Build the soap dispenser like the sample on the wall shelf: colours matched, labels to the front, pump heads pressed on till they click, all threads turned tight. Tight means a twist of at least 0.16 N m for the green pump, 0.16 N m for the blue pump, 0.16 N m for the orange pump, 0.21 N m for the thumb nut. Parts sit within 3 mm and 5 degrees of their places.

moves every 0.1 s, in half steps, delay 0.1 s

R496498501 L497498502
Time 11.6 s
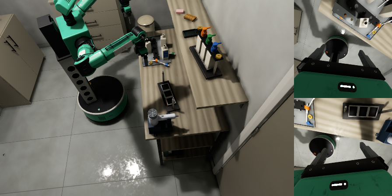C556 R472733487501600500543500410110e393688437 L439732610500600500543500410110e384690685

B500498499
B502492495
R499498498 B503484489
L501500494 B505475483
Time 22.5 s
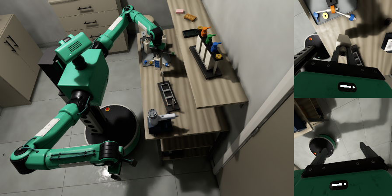C556 R447733307500600499489500401110e354688306 L497761520500600500590500456024e445712599

L469504400500538500500e559478442
L468508395498540501500e562480435
L470510397498540501500
L476510402500540500500
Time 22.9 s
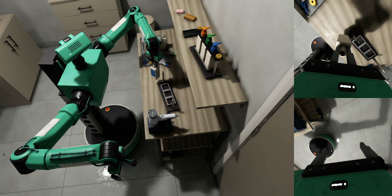C556 R447733307500600499489499401110e354688307 L490763497500600500573500431024e458707586

L492508415499538498500
L511506432499540498500
L542502459499540498500e531504454
L570500481497538500500e522506468
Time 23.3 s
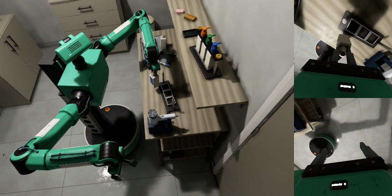C556 R447733307500600500489500401110e354688306 L491765479501600501548500412024e469707571

L578498499497534500500e516510477
L573498507499528498500e513512481
L552496508500518497500e510508486
L531496505500512500500e506504491
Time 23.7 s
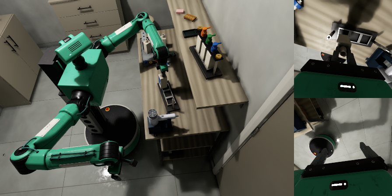C556 R448733307500600500489500401110e354688306 L506765478500600500528500404024e473709566

L513494505500506500500
L502496503
hold
hold
hold
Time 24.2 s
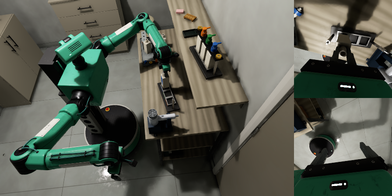C556 R447733307500600500489500401110e354688307 L510765479501600500523500403024e474709564

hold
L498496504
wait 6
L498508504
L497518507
